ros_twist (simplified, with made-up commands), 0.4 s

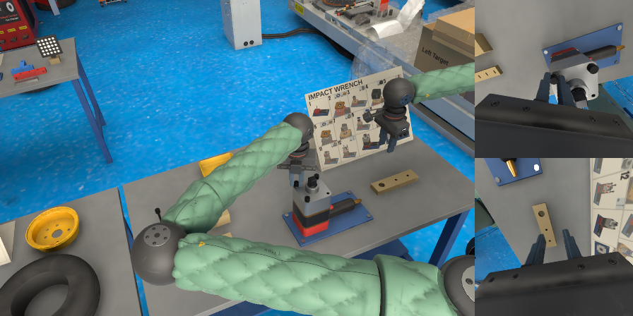R 612 -195 171, 0 0 -100, 98 -19 0, 34. L 641 163 189, 0 0 -100, -66 -75 0, 14. Camera 3 675 1035, 66 -33 -67, -52 -85 -9

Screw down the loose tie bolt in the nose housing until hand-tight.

right_twist: {linear: {x: 0.000, y: 0.000, z: 0.000}, angular: {x: 0.00, y: 0.00, z: 0.00}}
right_gripper: {position: 0.034}
left_twist: {linear: {x: 0.000, y: 0.000, z: -0.001}, angular: {x: -0.02, y: 0.00, z: -1.98}}
left_gripper: {position: 0.007}
